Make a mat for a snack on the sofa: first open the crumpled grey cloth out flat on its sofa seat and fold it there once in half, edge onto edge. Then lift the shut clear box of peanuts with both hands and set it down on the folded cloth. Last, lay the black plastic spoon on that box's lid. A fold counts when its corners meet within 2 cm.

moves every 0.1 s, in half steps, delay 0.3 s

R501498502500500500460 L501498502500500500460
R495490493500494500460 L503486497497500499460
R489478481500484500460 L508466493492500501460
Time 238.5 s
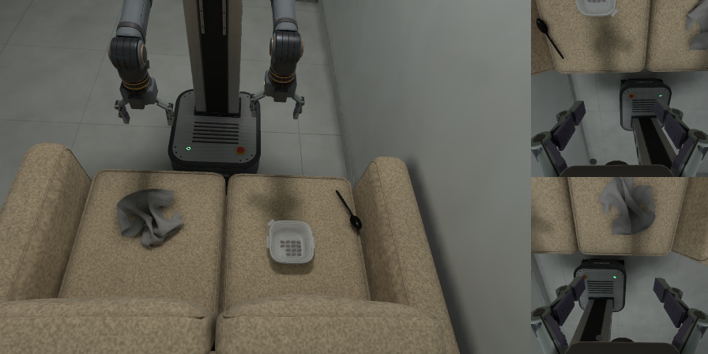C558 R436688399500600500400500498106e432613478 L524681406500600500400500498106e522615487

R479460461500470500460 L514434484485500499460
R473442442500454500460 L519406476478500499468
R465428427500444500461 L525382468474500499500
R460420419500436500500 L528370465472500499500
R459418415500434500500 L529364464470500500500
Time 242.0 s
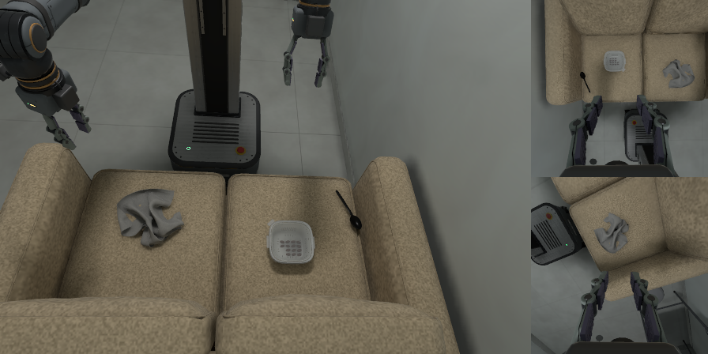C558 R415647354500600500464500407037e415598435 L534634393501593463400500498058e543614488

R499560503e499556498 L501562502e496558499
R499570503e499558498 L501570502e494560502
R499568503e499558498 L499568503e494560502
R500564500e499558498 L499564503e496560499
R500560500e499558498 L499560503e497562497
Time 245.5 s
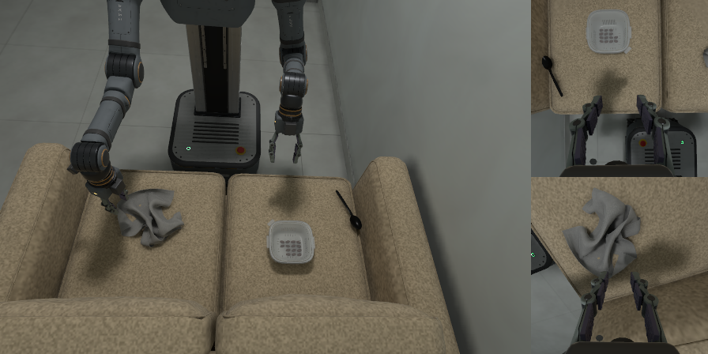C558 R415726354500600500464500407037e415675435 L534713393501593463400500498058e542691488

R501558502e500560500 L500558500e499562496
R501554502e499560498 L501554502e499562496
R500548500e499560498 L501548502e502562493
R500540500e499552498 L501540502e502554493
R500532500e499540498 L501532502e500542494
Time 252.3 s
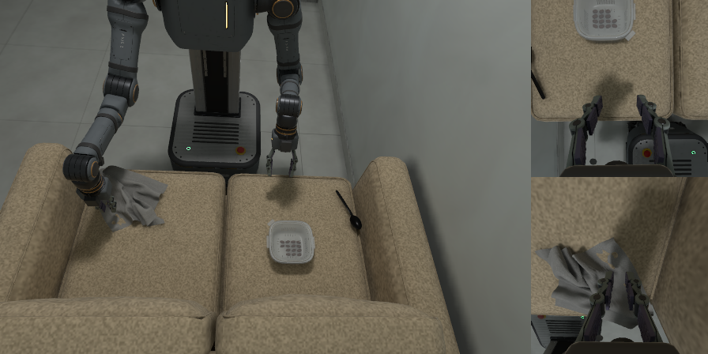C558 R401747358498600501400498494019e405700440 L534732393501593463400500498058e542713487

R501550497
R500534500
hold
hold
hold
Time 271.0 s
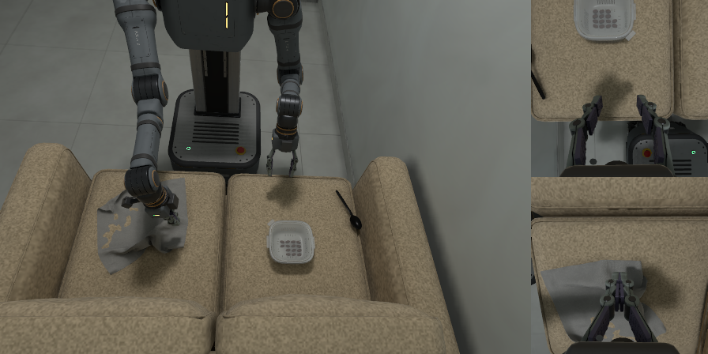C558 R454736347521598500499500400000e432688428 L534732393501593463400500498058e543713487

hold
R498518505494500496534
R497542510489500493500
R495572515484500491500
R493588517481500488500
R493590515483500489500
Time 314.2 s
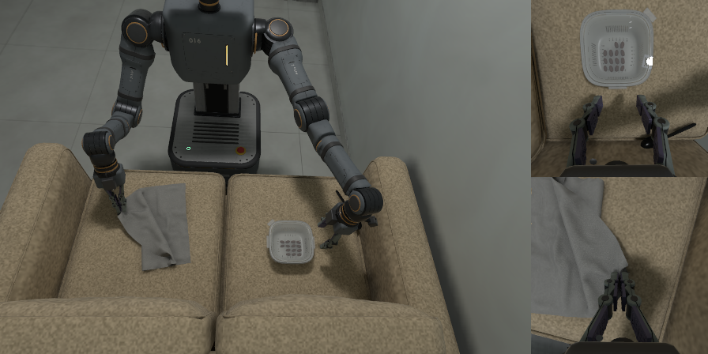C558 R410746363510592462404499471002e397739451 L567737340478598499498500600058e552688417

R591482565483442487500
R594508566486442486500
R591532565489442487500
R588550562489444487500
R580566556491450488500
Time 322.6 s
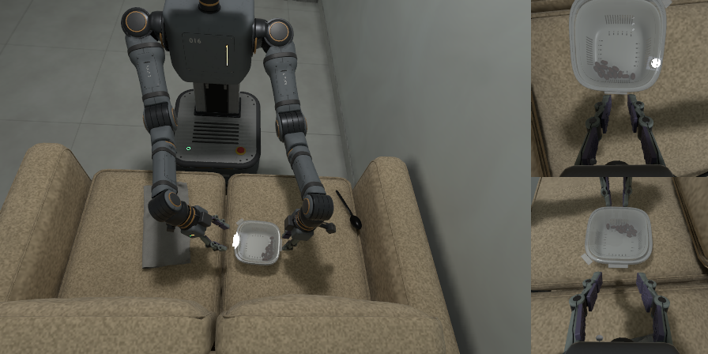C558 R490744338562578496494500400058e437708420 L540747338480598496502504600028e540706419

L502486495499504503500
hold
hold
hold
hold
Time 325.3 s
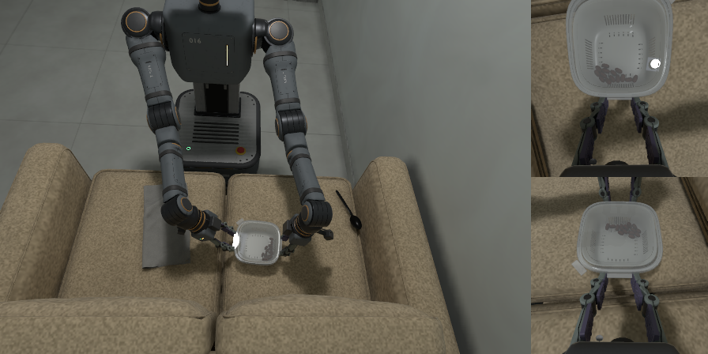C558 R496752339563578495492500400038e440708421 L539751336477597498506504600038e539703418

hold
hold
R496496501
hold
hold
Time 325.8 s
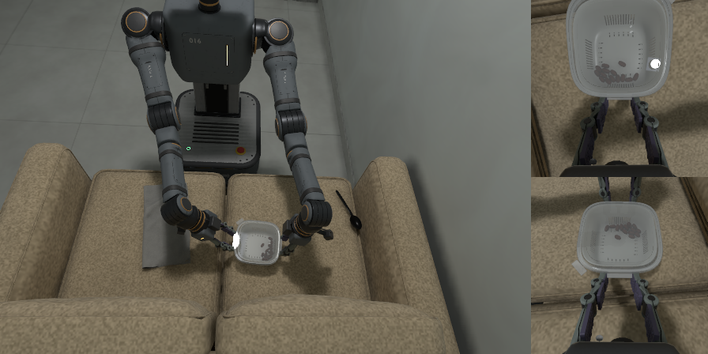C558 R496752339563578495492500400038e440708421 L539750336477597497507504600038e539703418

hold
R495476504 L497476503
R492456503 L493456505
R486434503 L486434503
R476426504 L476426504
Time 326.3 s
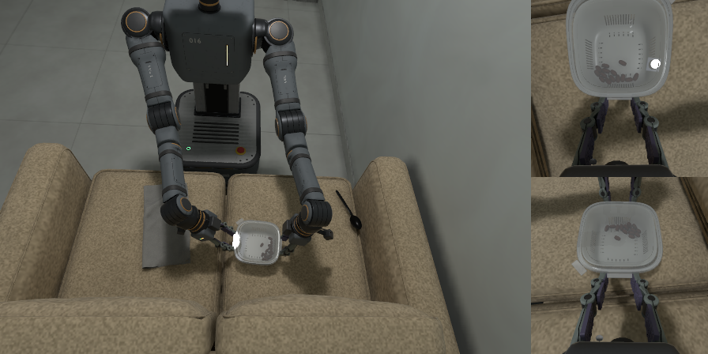C558 R496752339563578495492500400038e440708421 L538750336477597497506504600038e539703418

R453438506500502500500 L453436504499502498500
R431454508 L429454504
R412474510500504500500 L410474505500504500500
R402486510 L400486504500504500500
R398492511501504502500 L398494505500504500500
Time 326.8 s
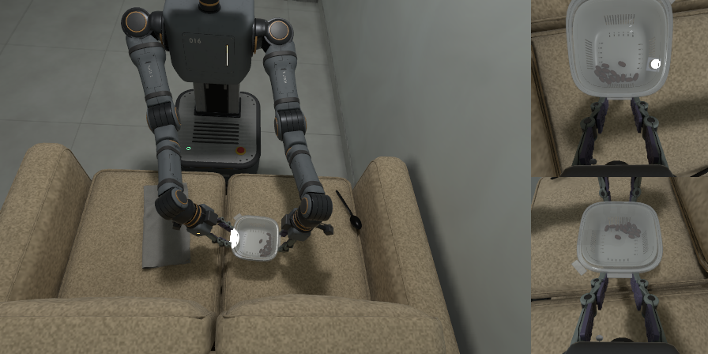C558 R493742339563578495492500400038e439709421 L536741336477597497506504600038e538702417

R395496510 L394496506500504500500
R395496510501504502500 L394498506
R393498511 L394498506500504500500
R395496510 L393496505
R395496510500504500500 L393496505500504500500
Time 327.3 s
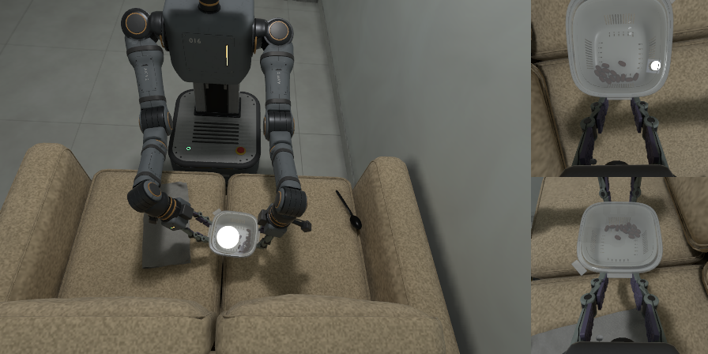C558 R476739341563578493490500401038e431716423 L518738337478597498509504600038e528704417

R395496510 L393496505500504500500
R396498512501504502500 L394496506501504502500
R395498510 L396498506
R395498510501504502500 L396498506499504503500
R395498510 L396496506499504503500
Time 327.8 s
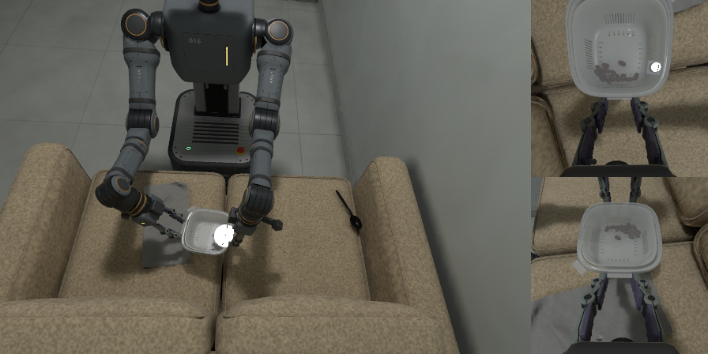C558 R456739343563577492487500401038e419720424 L498738338478598498511504599038e517703417

R398500511 L398498505
R410508511501502502500 L410506505
R427518509501502502500 L427516503499504503500
R449532506 L448530504
R468542505 L467540503
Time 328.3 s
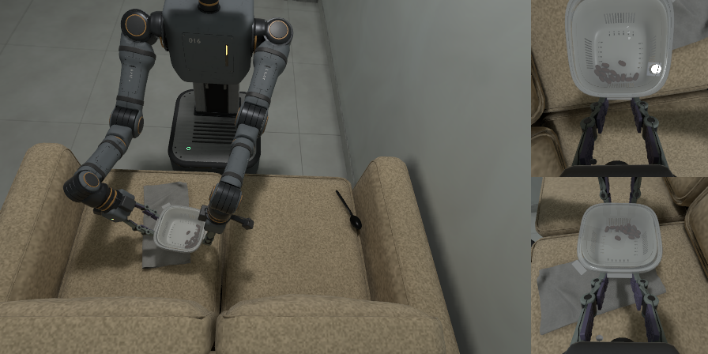C558 R437739344563577491485500401038e406721426 L479738339478598499513504599038e507699417

R480548503 L482544502
R489546504 L491542503
R494532502 L494530502
R497518503
hold
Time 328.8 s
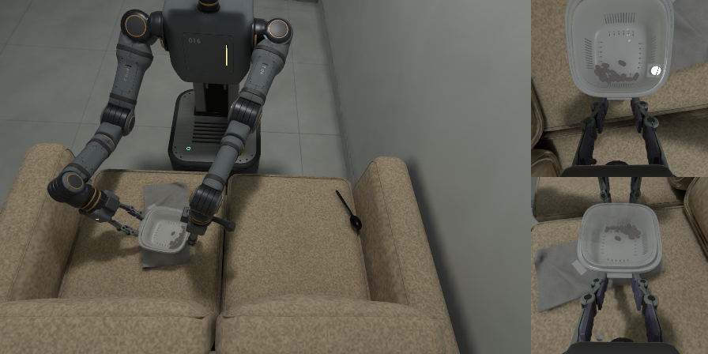C558 R426744345563577490484500401038e399722429 L468743339478598499515504599038e503695418

hold
hold
hold
hold
L503496503
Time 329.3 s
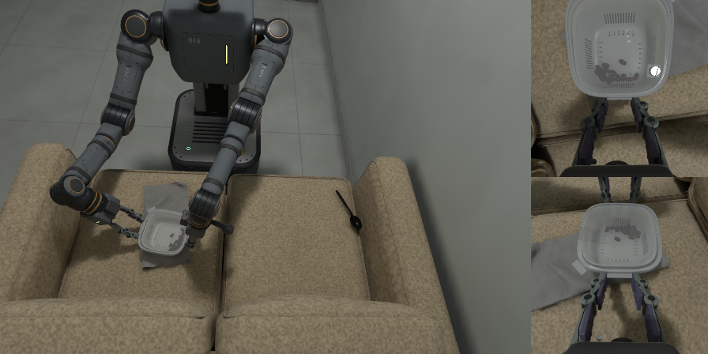C558 R425749345563577490484500401038e399723430 L467748339477597499515504599038e503696418

L505496502
hold
hold
hold
R501502502 L503498501
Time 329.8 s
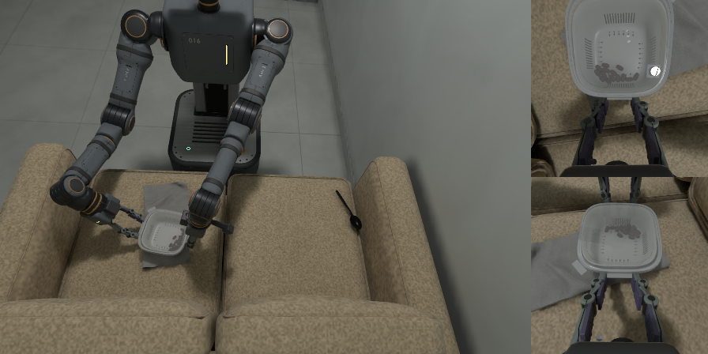C558 R425749345563577490484500401038e399723430 L467748339477597499515504599038e503696418

R501504502 L503500501
R501506502 L503502501
L503502503
R499504503
R499504503501500502520 L503502503500500500520
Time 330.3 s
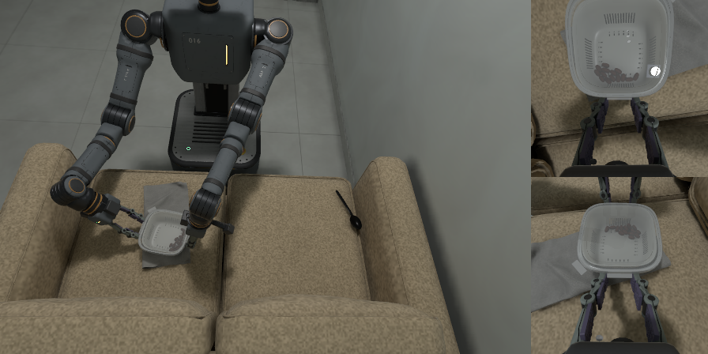C558 R426749345563577490484500401038e399723430 L467748339477597499515504599038e503696418

R499502503
L503498501
R500494500
R498490501 L503490503
R488480502 L508472505
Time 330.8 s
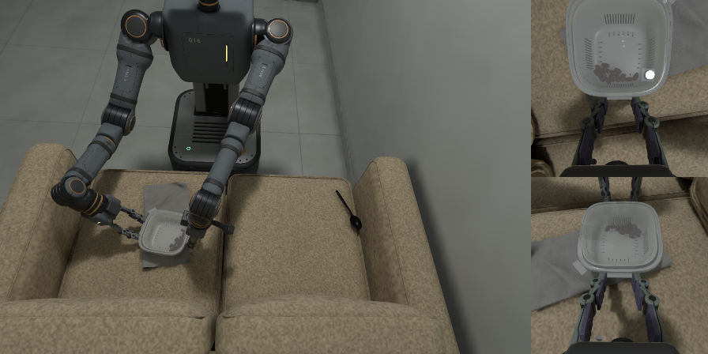C558 R425750346562577490484500401043e399724430 L468749339478597499515504599043e503696418

R476466504 L517450505498498501500
R467450508 L533434509498492501500
R460436508 L554430514497482503500
R462426507 L583446523494464506500
R464420507 L610466533491448510500
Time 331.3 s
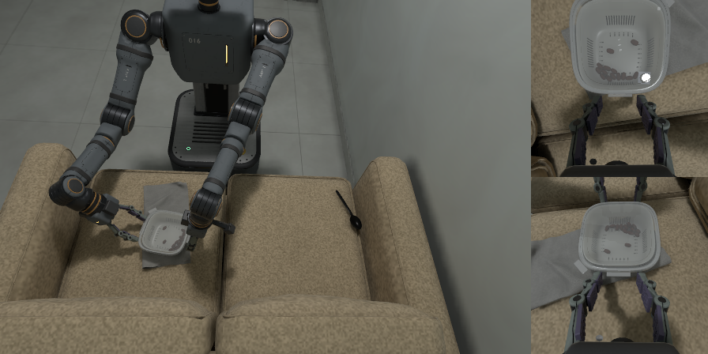C558 R424749346562578490484500401058e398723430 L468746339478597499515504599058e503696418

R472426506 L630482542487436511500
R481436505 L640492547487428511500
R489456504 L645496548487426511500
L647498547487426511500
L649500548487426511500
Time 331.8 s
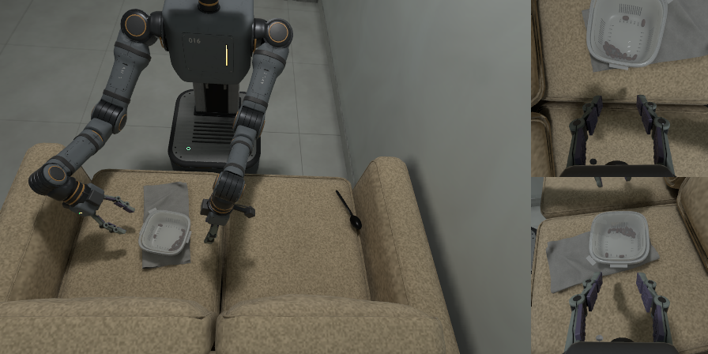C558 R417736347562578490484500401058e393719428 L483737342475596489492509599058e507712423

L652502549487426511500
L655504552487424511500
L656506556487424511478
L657508558488424507500
L655510559488426502500
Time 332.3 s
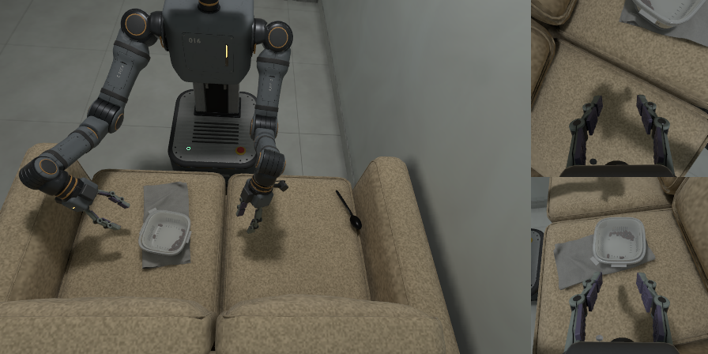C558 R415731347562578490484500401058e391717427 L510736350478592468446516583058e522730435

L655514559490426497500
L656516561489426493500
L659518564491426493500
L660518566491426493500
R501498502 L660520567491426493500
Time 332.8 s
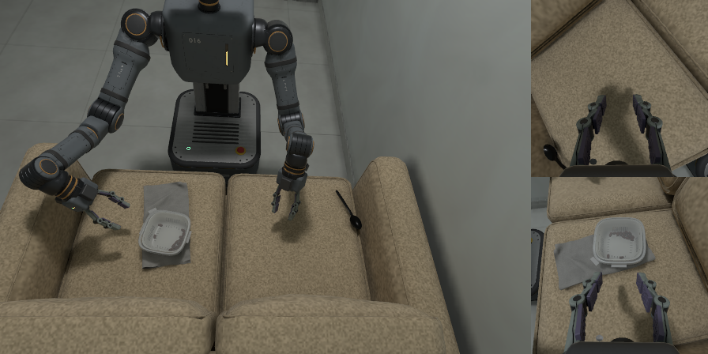C558 R415731347562578490484500401058e391717427 L540738360494588453413518546039e549737452

L659520568491426493500
L654520568491430493500
L644518563492434495500
L619514553494446496500
L591508541494458496500
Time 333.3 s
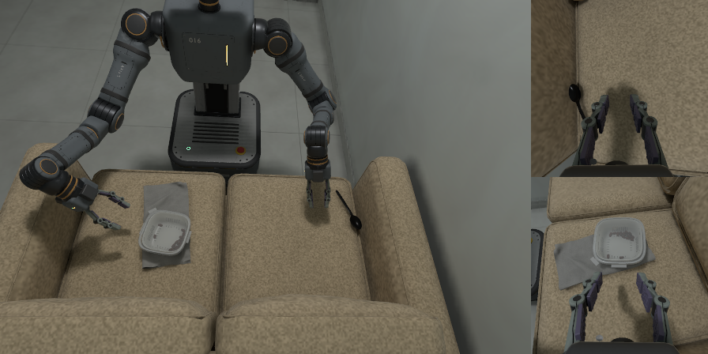C558 R416731347562578490484500401058e391717427 L570742372521585451403524500036e578726471

L558502526497472497500
L531500516
hold
hold
hold
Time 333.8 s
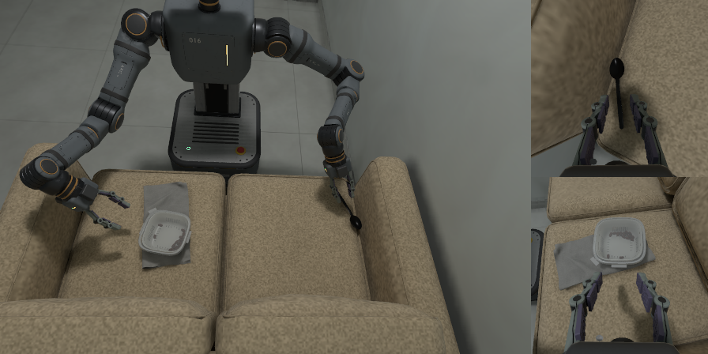C558 R416731347562578490484500401058e392717427 L591746381539582458410526466036e595703482

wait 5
L499498503
hold
hold
L501518504500500500494
L501536504
L501552504
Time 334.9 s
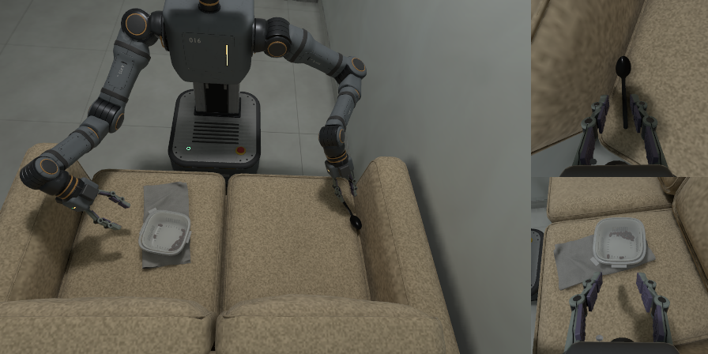C558 R416731347562578490484500401058e392717427 L593746382541582459411526463036e595702482

L501554502
L501540502
L501526502500500500488
L499512503
L499506503500500500475
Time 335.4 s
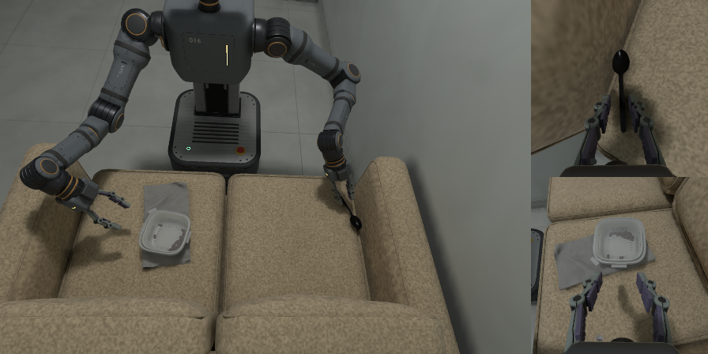C558 R416731347562578490484500401058e392717427 L593753382541582459411526463030e592708483

hold
L501498502
hold
hold
hold
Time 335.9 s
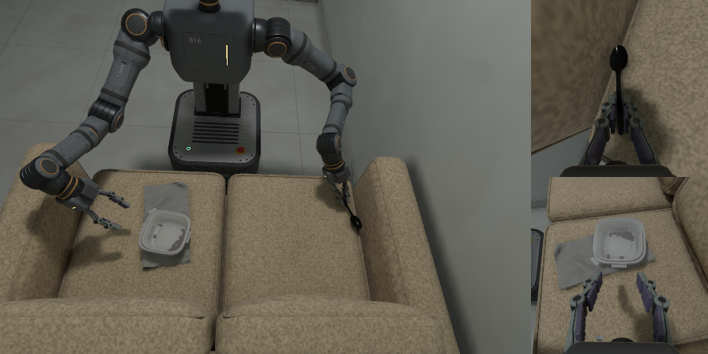C558 R416731347562578490484500401058e392717427 L593755382541582459411527463006e590712484

L503504501
L495484498
L481462490501502502500
L456438478501512502500
L426424467503526501500
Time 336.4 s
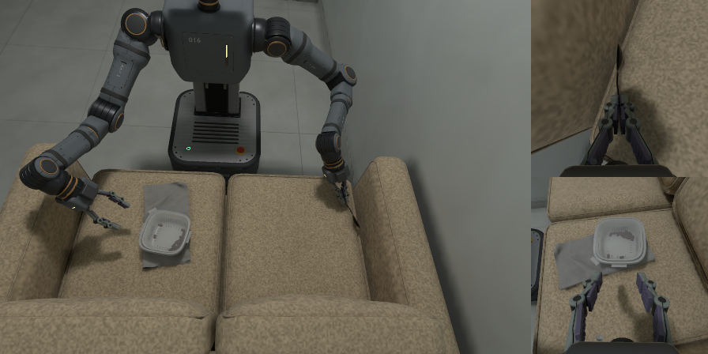C558 R415731347562578490484500401058e392717427 L593754382541581459411527463002e590712484

L395434457505546502500
L372448451508562504500
L353460447508572505500
L345466443508576505500
L341468443508578505500
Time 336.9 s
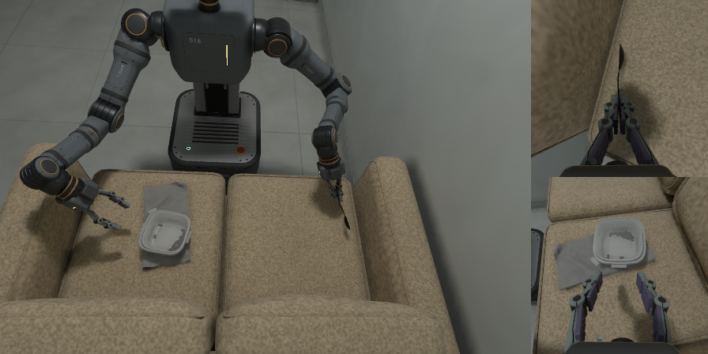C558 R416731347562578490484500401058e392717427 L582745377534583456406526477002e587717478

L339470443508580505500
L340472445508582505500
L339474448508582505500
L339478448508582505500
L339480450508580505500
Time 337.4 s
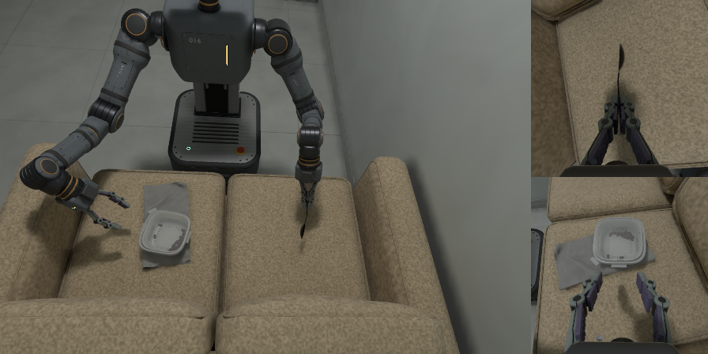C558 R416731347562578490484500401058e392717427 L553739367508587451406523525002e564734462

L343484453504580505500
L346486456498580507500
L351488458494580506500
L354490461490580508500
L356494461490580508500
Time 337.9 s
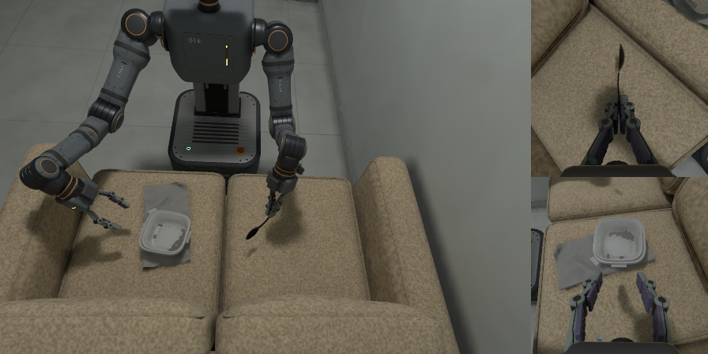C558 R415731347562578490484500401058e392717427 L524735357481589459430517570002e537736445

L357496462490580508500
L357500462490580508500
L357500464490578508500
L357502464490578508500
L360502466490578508500
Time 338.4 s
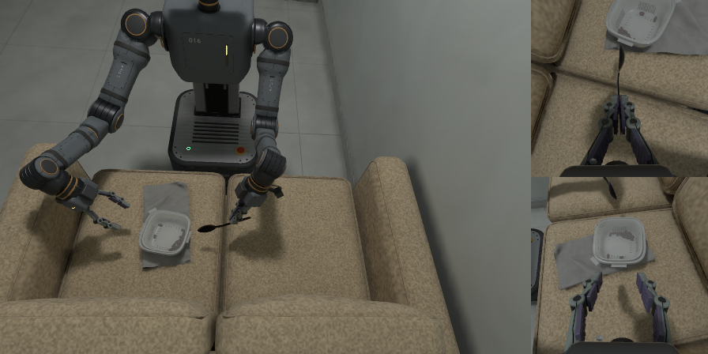C558 R415731347562578490484500401058e392717427 L496734349459586471474519595002e521730435

L364502466490576508500
L374506469490570508500
L398514477492556507500
L426524484493538505500
L452534492495522504500
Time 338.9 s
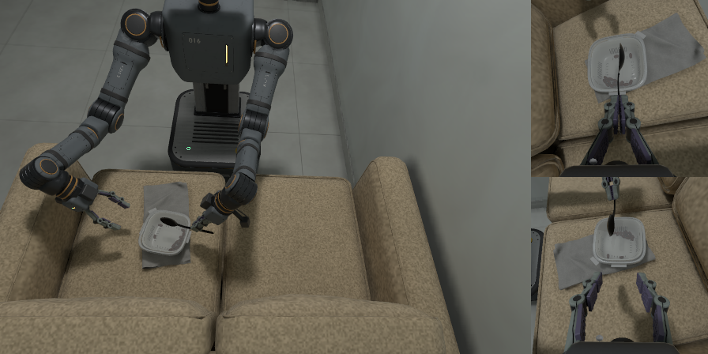C558 R415731347562578490484500401058e392717427 L469735343445583493523523595002e510715425

L473538495
L486530497
hold
hold
hold
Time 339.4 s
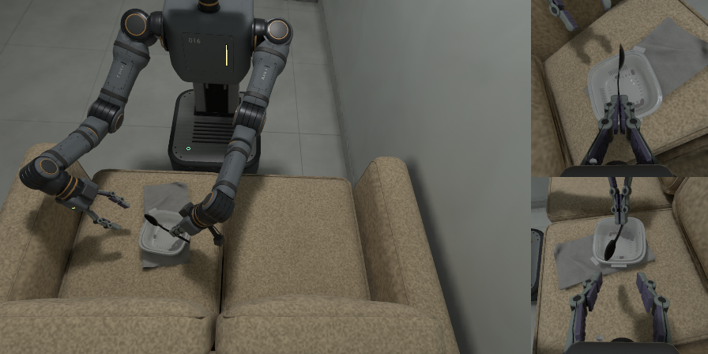C558 R415731347562578490484500401058e391717427 L455740340442582503543527586002e507699418

hold
hold
hold
hold
hold
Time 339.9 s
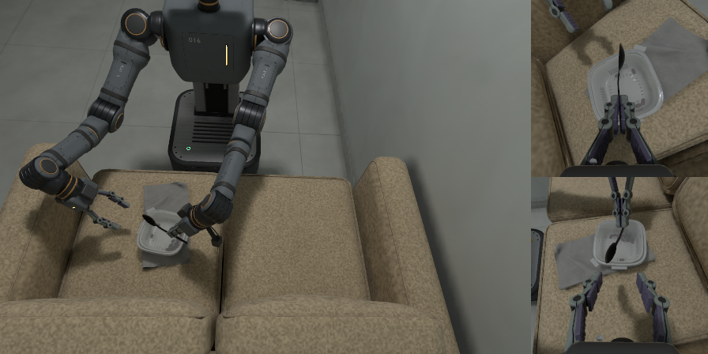C558 R415731347562578490484500401058e392717427 L454740340441581503543528586002e506698417

hold
hold
hold
hold
hold
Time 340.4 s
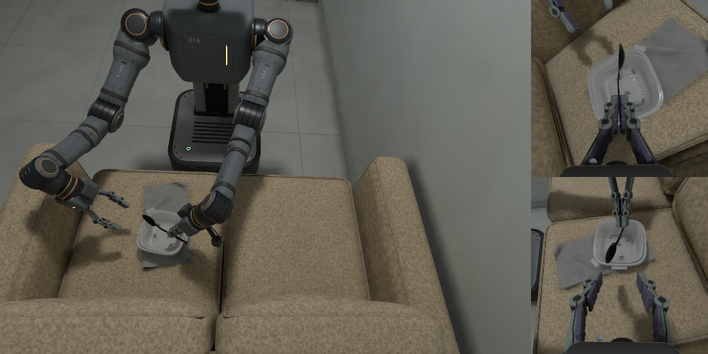C558 R415731347562578490484500401058e392717427 L454740340441581503543528586002e506698417

hold
hold
hold
hold
hold
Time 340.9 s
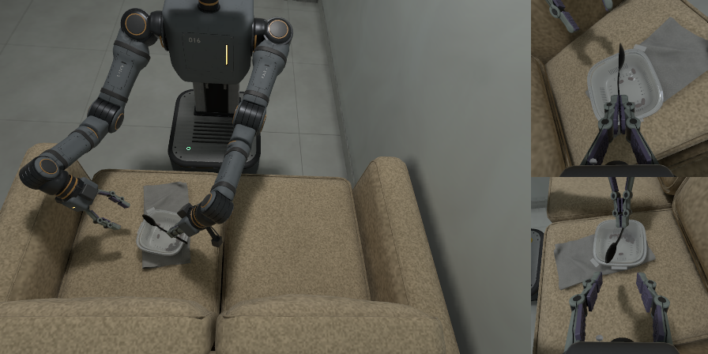C558 R415731347562578490484500401058e392717427 L454740340441581503543528586002e506698417

hold
hold
hold
hold
hold
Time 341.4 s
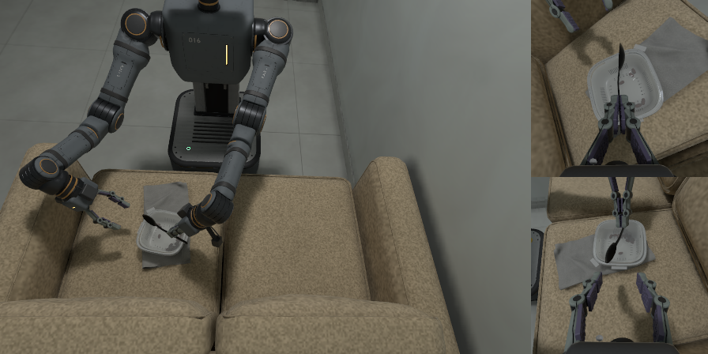C558 R415731347562578490484500401058e392717427 L454740340441581503543528586002e506698417

hold
hold
L509506501
L509502501
L509500501
L507498502
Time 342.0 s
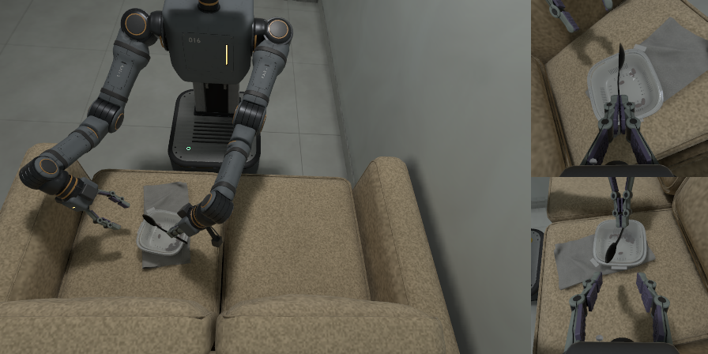C558 R415731347562578490484500401058e392717427 L454740340441581503543528586002e506698417

L507496502
L505496502499498498514
hold
L504498505500498500536
L505498507
